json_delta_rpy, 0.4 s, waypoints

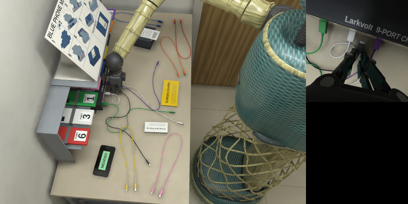R 784 -75 39, 4 1 -100, 12 -99 0, 15. Base. Camera 417 798 1396, 10 -52 -85, -98 -19 0

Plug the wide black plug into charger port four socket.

{"arm": {"position": {"x": 10.7, "y": -2.6, "z": 1.8}, "rotation": {"roll": 0.2, "pitch": 0.2, "yaw": 0.0}, "grip": 0.07}, "base": {"forward": -0.1, "left": 0.0, "turn_left": 0.0}}
